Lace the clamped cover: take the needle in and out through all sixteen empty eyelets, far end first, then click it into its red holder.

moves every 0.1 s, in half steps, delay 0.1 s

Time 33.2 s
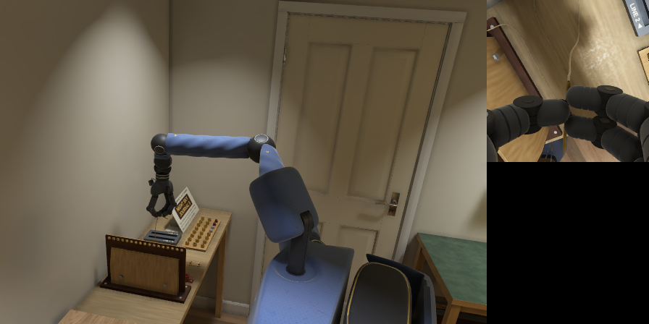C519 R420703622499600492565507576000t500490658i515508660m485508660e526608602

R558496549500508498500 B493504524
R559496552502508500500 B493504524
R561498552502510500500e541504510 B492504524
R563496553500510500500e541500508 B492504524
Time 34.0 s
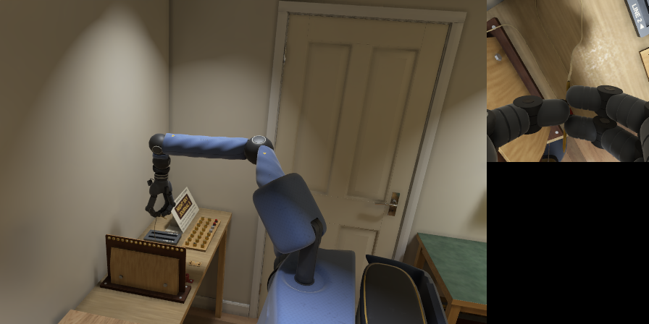C519 R418703622499600492564507576000t500490658i515508660m485508660e525608598

R565494555502510500500e541500508 B492505525
R565494553500510498500e537502507 B492504525
R563494553500510498500e535502507 B493504525
R565498555500510498500e537502507 B493504526
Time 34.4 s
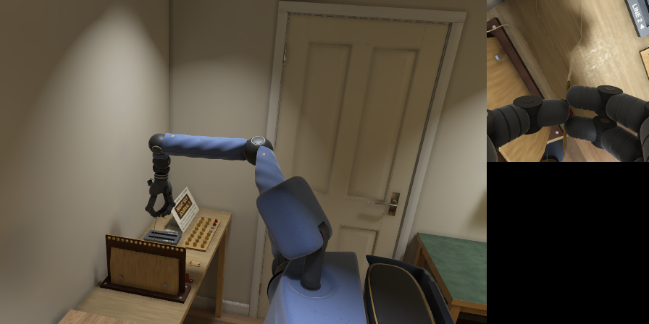C519 R418702621499600492564507576000t500490658i515508660m485508660e524608595

R563498555502510499500e537502507 B492504526
R563496553502510499500e537502507 B492504525
R565496553500508500500e535500507 B492504524
R563494553500508500500e533500506 B493504524
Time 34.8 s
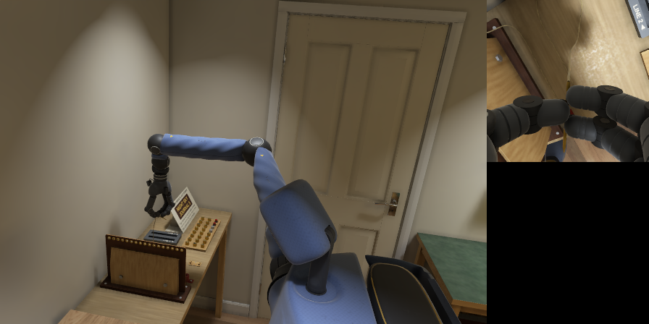C519 R418703621499600492564507576000t500490658i515508660m485508660e523608592

R563496555500510498500e532502506 B493504525
R559498552502510499500e530500505 B493504524
R560496550502510499500e530498505 B492504524
R560494548500508498500e530502505 B493504523
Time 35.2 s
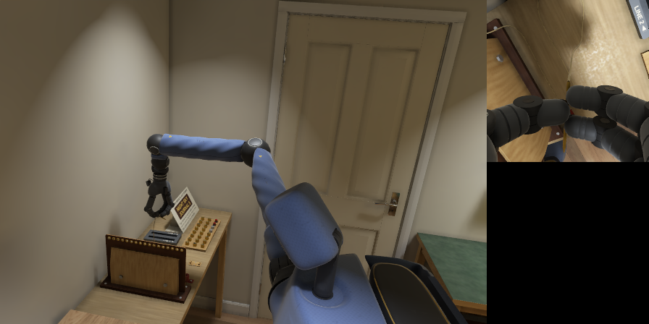C519 R417703621499600492564507576000t500490658i515508660m485508660e521608589

R560494550500508500500e528498505 B493504523
R555498551502508500500e526498504 B493504522
R556496549502508499500e524500504 B493504522
R557496545500510498500e522498503 B494504521
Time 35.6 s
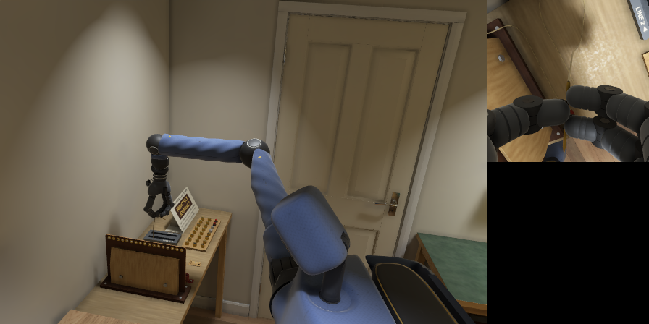C519 R417703621499600492564507577000t500490658i515508660m485508660e520608586

R555496545500510498500e519502505 B494503521
R553496544502508499500e519502505 B493503521
R551498544502506500500e519500505 B494503520
R550496541500506500500e518498502 B494503519
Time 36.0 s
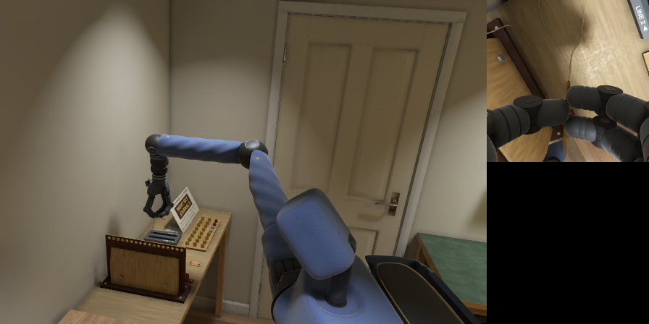C519 R417703620499600492564507577000t500490658i515508660m485508660e519608583

R546496540500508498500e514500501 B494503519
R546496538500508498500e514504503 B495503518
R545496536502506500500e513502505 B495503517
R543496535502506500500e514500503 B495503516
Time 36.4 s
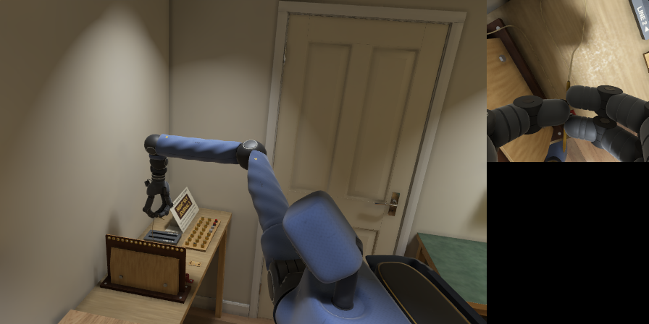C519 R416703620499600492563507577000t500490658i515508660m485508660e517608581

R541494533500506498500e510502500 B495503515
R540496531500506498500e508504502 B496503515
R536498528500506500500e507504504 B496502514
R533496527 B496502512
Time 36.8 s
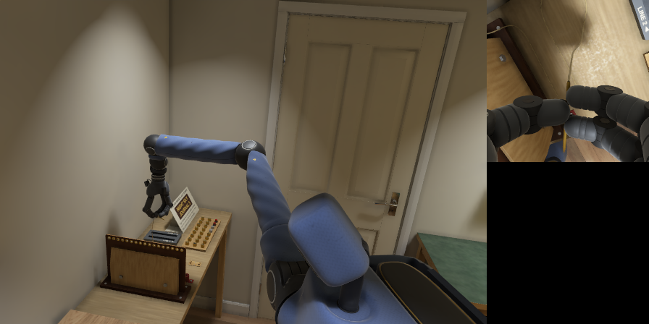C519 R416703620499600492564507577000t500490658i515508660m485508660e516608578

R533496527502504500500 B496502512
R530496522502504499500 B497502511
R528496519500504498500 B497502510
R524496518500504500500 B497502509
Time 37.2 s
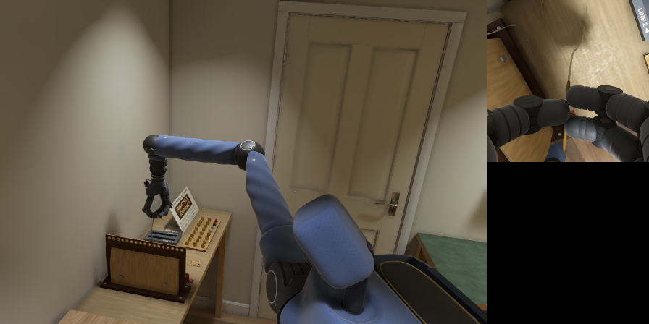C519 R416703620499600492563506577000t500490658i515508660m485508660e514607577

R523496516500504500500 B497501509
R521496514 B498501507
R517498513500502500500 B498501506
R515496508 B498501505
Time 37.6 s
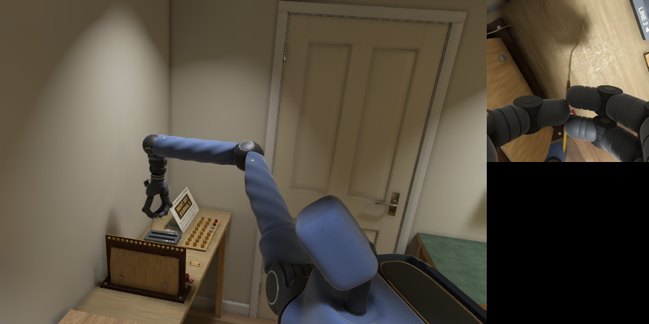C519 R415703620499600492563507577000t500490658i515508660m485508660e514608575

R515496506502502500500 B499501505
R513496505
R508496502 B499500502
R506498501
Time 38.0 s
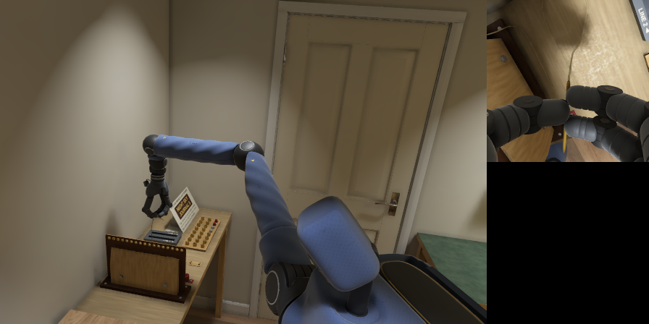C519 R415703619499600493563506577000t500490658i515508660m485508660e514607575

hold
hold
hold
R505496497
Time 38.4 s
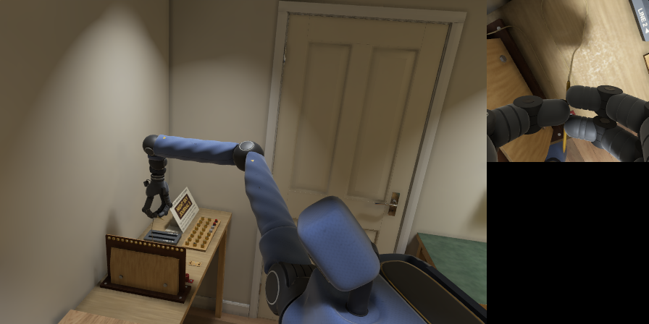C519 R415703620499600493563506577000t500490658i515508660m485508660e514607575

hold
hold
R492500492498508500500e473502493
R479504486499520498500e458496487
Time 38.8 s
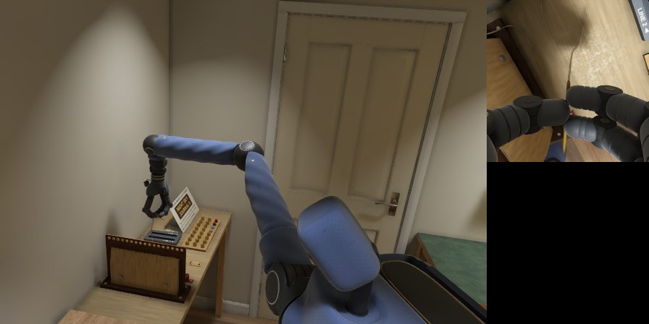C519 R415703619499600492565507576000t500490658i515508660m485508660e513607575

R464510481497532497500e443510488
R454512476495538497500
R455518474493542496500
R454516476495542497500
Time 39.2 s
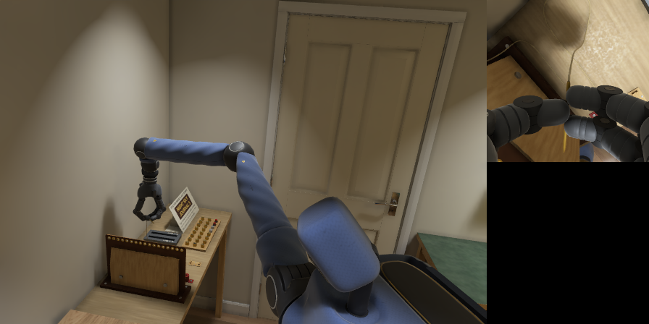C519 R406706615500599489581506559000t500490658i515508660m485508660e505608572

R456514477495540497500e438514483
R455512474495540497500e436496474
R451512471495544497500e434490469
R450514471495546497500e435498470
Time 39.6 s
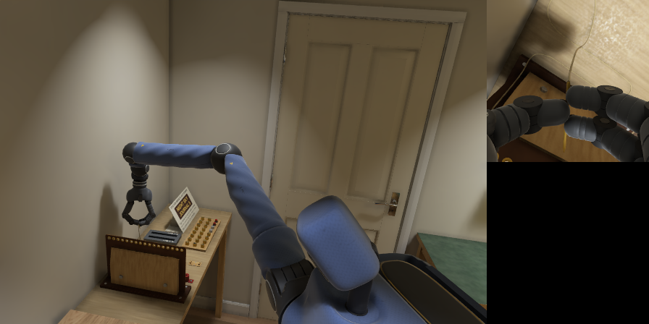C519 R396710610500599485595504530000t500490658i515508660m485508660e494609569

R445516472495548497500e436500468
R441518471493550496500e437512470
R451514473494544499500
R467510482496532499500
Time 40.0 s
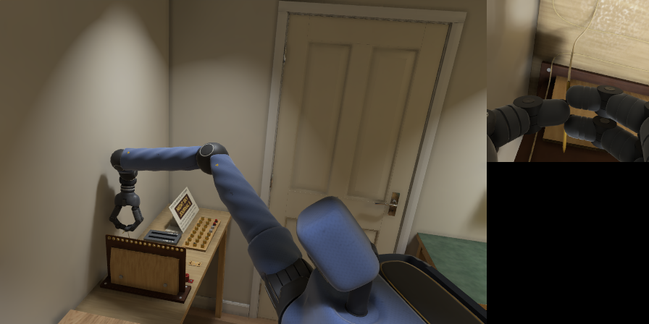C519 R382715604498598481600500491000t500490658i515508660m485508660e480608562

R486502490498516501500
R493496494498506501500
R496496499
hold
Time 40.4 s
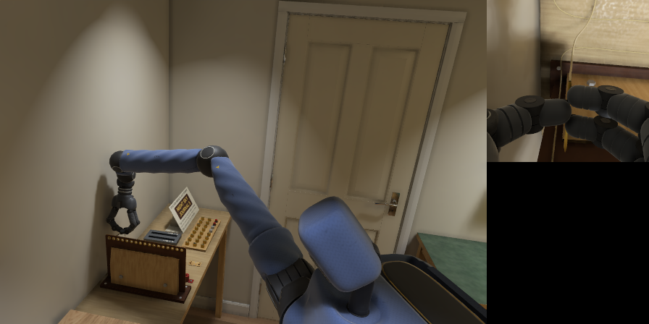C519 R380716603495598480598502483000t500492659i515509660m485509660e481611563

hold
hold
hold
hold
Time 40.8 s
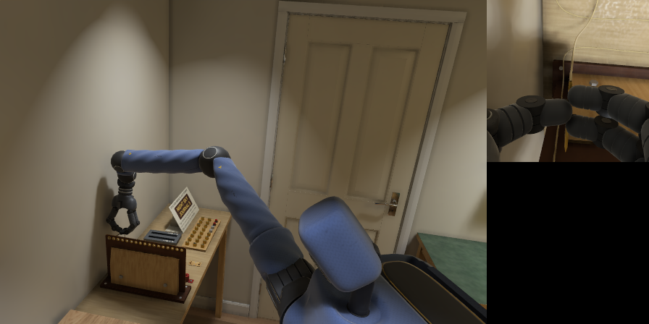C519 R380716603493598480598503482000t500492659i515509661m485509661e483612565

hold
hold
hold
R505492495
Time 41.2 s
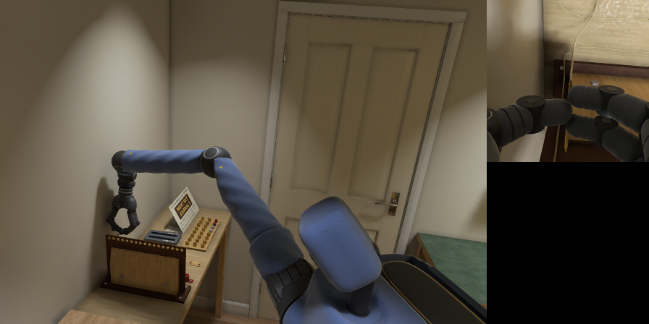C519 R380716602493598480598504482000t500492659i515509661m485509661e483612565

R511492490500498492500e469482476
R517492488e476480480
R520490486500498494500e485486486
Re484494490
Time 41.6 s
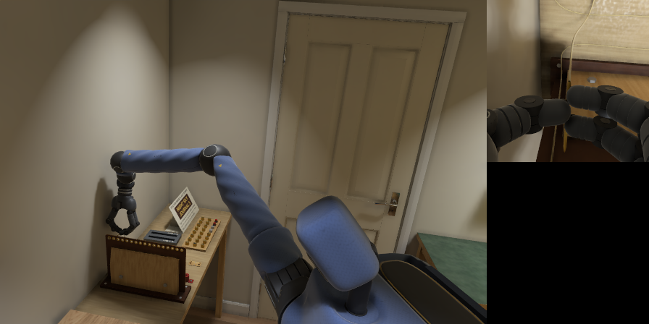C519 R381716600495598480598501482000t500491658i515508660m485508660e484609564

R511492497500500498500
hold
hold
hold
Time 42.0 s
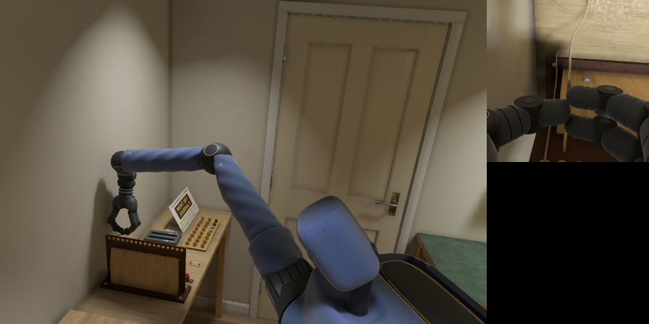C519 R382715600496598480598500482000t500491658i515508660m485508660e484608564

hold
hold
R505494497
hold
hold
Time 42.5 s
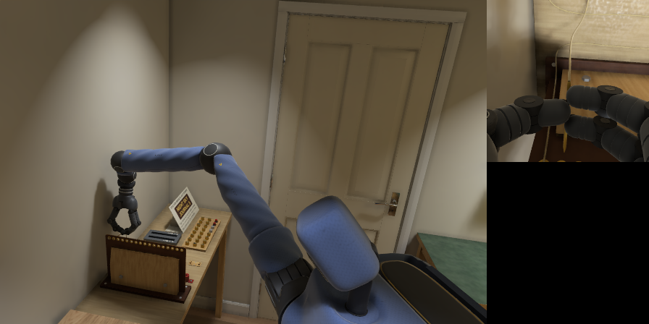C519 R382715600496598480598500482000t500491658i515508660m485508660e484608564

hold
R502494490t500509493i500492495m500492495
R500494484t500510493
R498492477498500501500t500511493i500490495m500490495
R496492474496500501500
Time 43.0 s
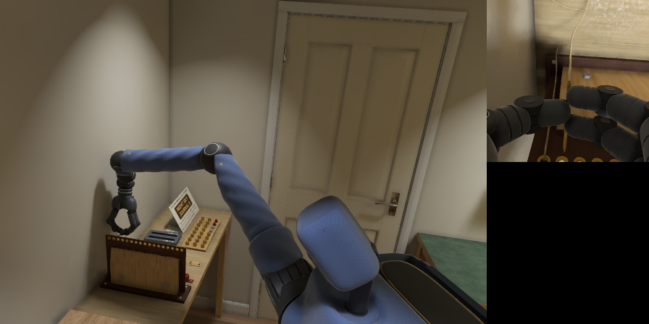C519 R382715598496598479598500482000t500491658i515508660m485508660e485607564

R498494475491500502500
R499498477485500502500
R500502482474500504500
R500502484468500506500
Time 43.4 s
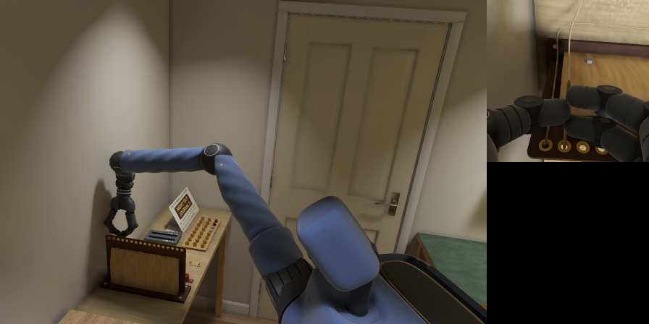C519 R381715593495595468598500482000t500491659i515508660m485508660e484610564

R502504484463500507500
R502502484463500507500
R502500482463500507500
R502500482465500508500
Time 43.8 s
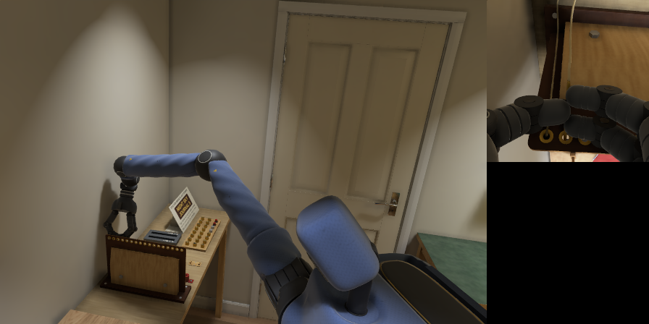C519 R380716589491583445598499482000t500491659i515507661m485508661e479616564

R503502486467500508500
R505504489471502507500
R504502491478502505500
R504500493485500502500
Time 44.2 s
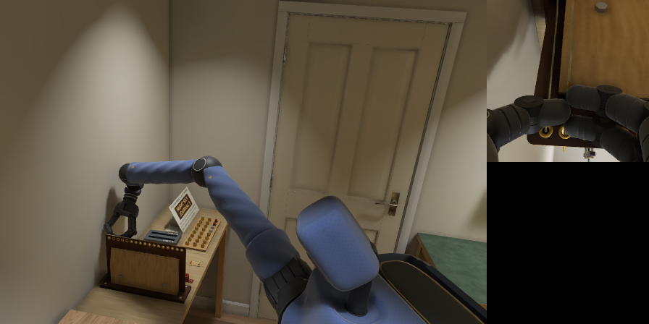C519 R379716587487569429598500482000t500491659i515508660m485507661e476623565

R504500493491500502500
hold
R504498493
hold
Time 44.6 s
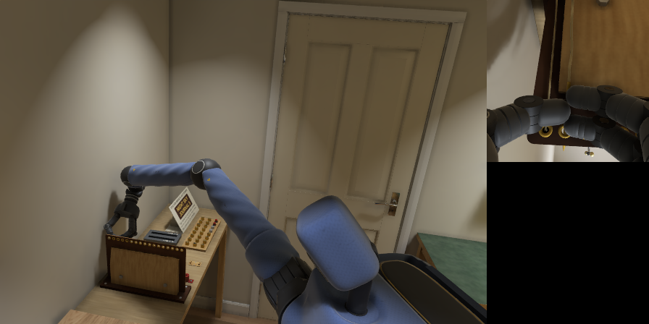C519 R379717587487566427598500482000t500490659i515508660m485507661e476624565

hold
hold
R502498492
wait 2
Rt500506497i500495498m500495497
Rt500501500i500499500m500499500
Rt500498500i500501500m500502500
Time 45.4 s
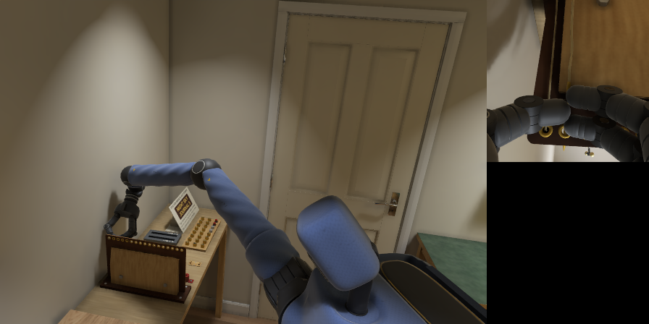C519 R379717587487566426598500482000t500490659i515508660m485507661e476624565

Rt500497500i500503500m500503500
Rt500495500i500505500m500505500
Rt500491501i500509501m500510500
Rt500492500i500508500m500510500
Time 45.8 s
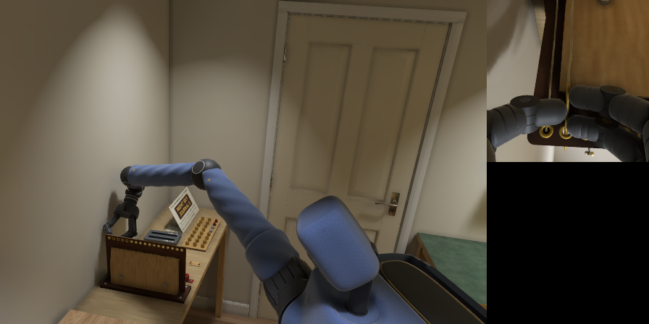C519 R379717586487566426598500482005t500485659i515513660m485512660e476624565

Rt500496500i500505500m500509500
Rm500506500
hold
Rm500502501
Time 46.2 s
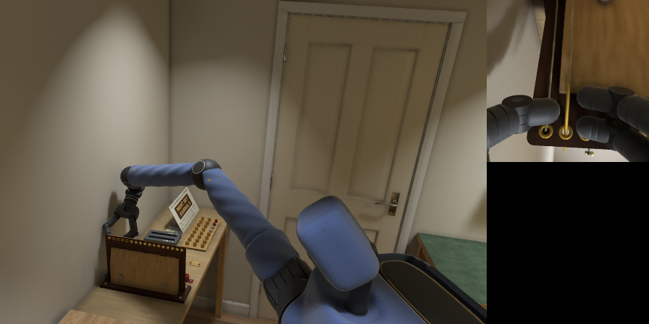C519 R379717586486566426598500482015t500481659i515517660m485520659e476624565

hold
R505500503504500499500t500501499m500500501
R507508512508500500500m500499501
R510514519509500498500m500497500
R511518523511500499500m500497500
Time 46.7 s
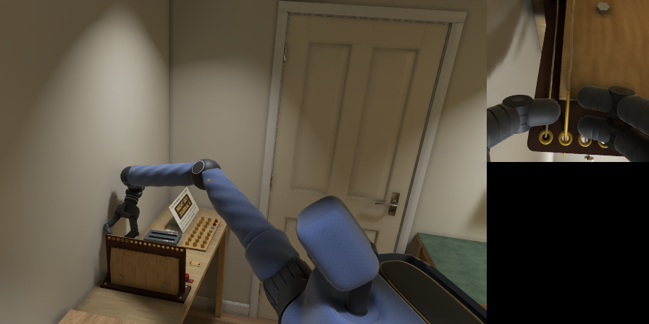C519 R380719589487569429598500482014t500482658i515517660m485520660e475624564

R508512518509500498500
R507502506
R505496497502500500500m500499500e486516497
Rt500500501e488516497
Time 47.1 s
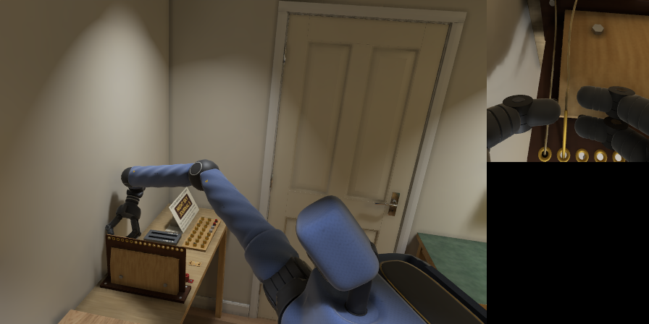C519 R381722592488572432598500482013t500482658i515517660m485518660e474625564

hold
R503496497t500504500i500495500m500495500
R501498494t500505500
Ri500495500m500495500
Rt500504500i500495500m500495500
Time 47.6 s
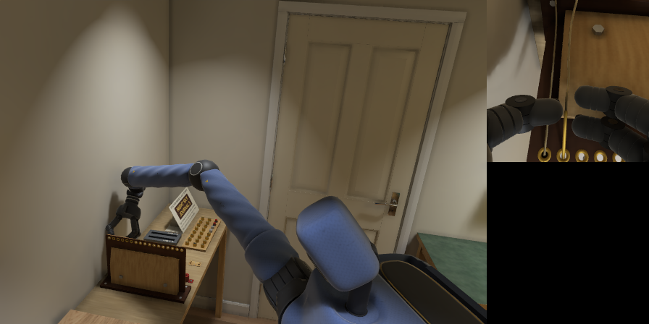C519 R380722592488572432598500482005t500485659i515513660m485513660e474625564

Rt500504500i500495500m500495500
Rt500504500i500495500m500495500
Rt500501500i500499500m500499500
Rt500501499i500498499m500498499
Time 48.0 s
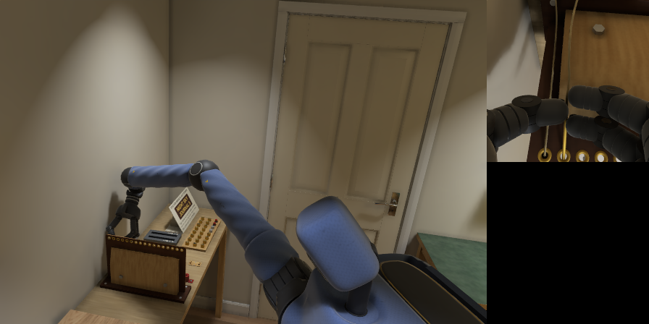C519 R380722592488572432598500482000t500489659i515508660m485509661e474625564

Rt500503498i500498499m500496498
hold
Ri500498499
hold
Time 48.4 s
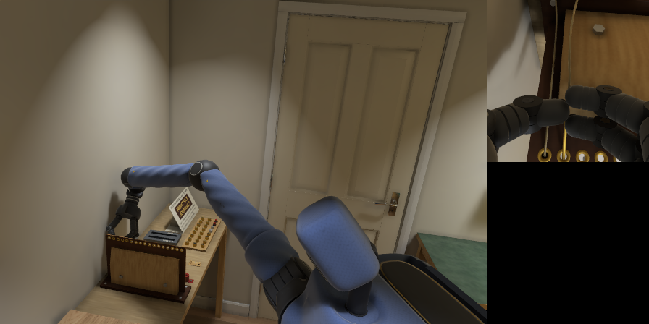C519 R380722592488572432598500482000t500490658i515506659m485508660e474625564

R502490499498502501500
R505480503493502502500
R506470500489500501500
R503462486485500502500e477518492
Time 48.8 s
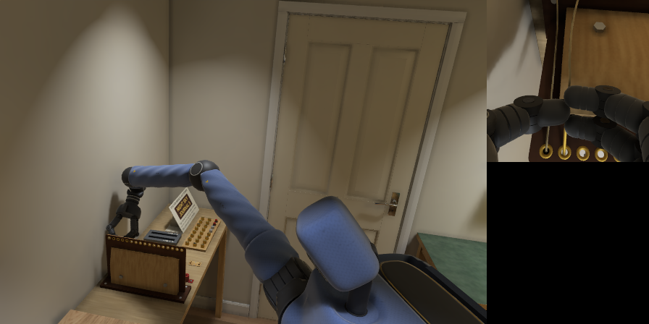C519 R380720593487570429598500482000t500491658i515506659m485508661e474625564

R500462475483500504500t500502499i500499500m500496498e484520496
R499470469483500504500
R501476471487500503500
R501484478t500502499
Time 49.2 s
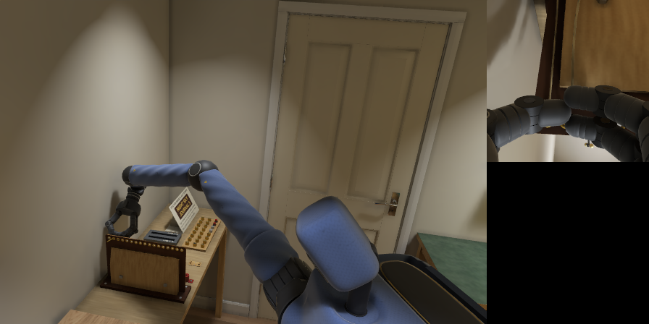C519 R380714589486562423598500482000t500491658i515506659m485508661e474625564

R501490486498500501500
hold
hold
hold
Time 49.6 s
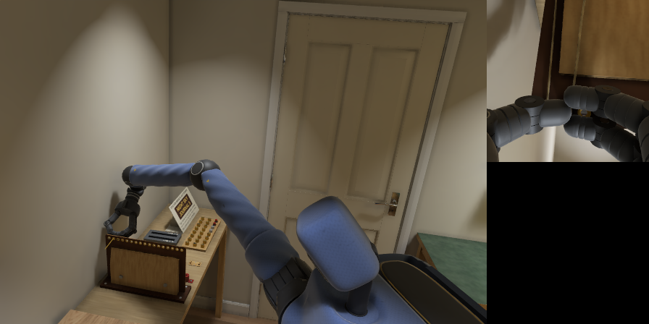C519 R379712586485559421598500482000t500492658i515506659m485507661e475625564

R503496497500500500500
hold
hold
Rt500498500i500503500m500501499
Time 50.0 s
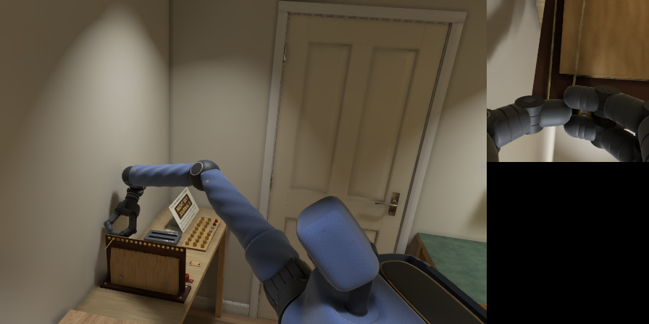C519 R379712586486559421598500482000t500491658i515506659m485507661e475625564

Rt500493501i500508501m500506500
Rt500490501i500511501m500509500
Rm500508500
Rm500507500
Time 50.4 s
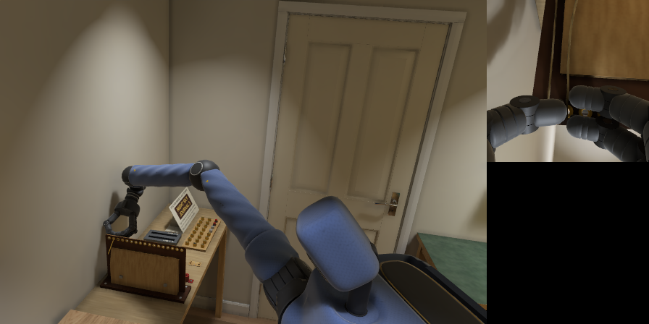C519 R379712586485559421598500482007t500484659i515514660m485513660e475625564

Rm500505500
Rm500502500
Rm500499500
Rm500499500
